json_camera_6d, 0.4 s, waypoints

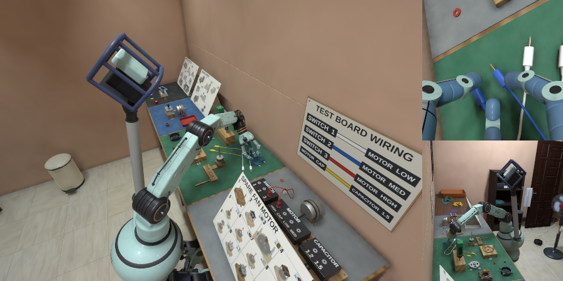R 256 90 1263, 45 89 -2, -65 34 68, 30, tips 0 -23 147, 20 12 147, -19 12 147. Base. Camera 899, -9 -80 -59
{"arm": {"position": [0.256, 0.090, 1.263], "rotation": [-0.615, 0.291, -0.733, -0.650, 0.340, 0.680], "gripper": 0.030, "thumb": [0.000, -0.023, 0.147], "index": [0.020, 0.012, 0.147], "middle": [-0.019, 0.012, 0.147]}, "base": [0.000, 0.000, 0.000]}

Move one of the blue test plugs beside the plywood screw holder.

{"arm": {"position": [0.266, 0.120, 1.268], "rotation": [-0.614, 0.292, -0.733, -0.650, 0.340, 0.680], "gripper": 0.029, "thumb": [0.000, -0.023, 0.147], "index": [0.020, 0.012, 0.147], "middle": [-0.019, 0.012, 0.147]}, "base": [0.000, 0.000, 0.000]}
